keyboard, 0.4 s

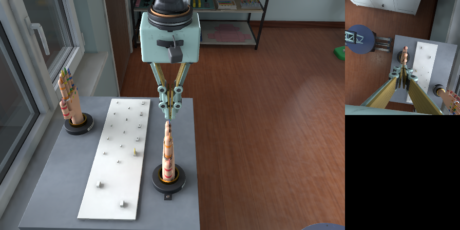R -3 470 537, 0 100 0, -100 0 0, 1. Base. Camera 1544, 0 67 74, 100 -1 0

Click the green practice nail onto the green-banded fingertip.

> a1 f12 q1 x1
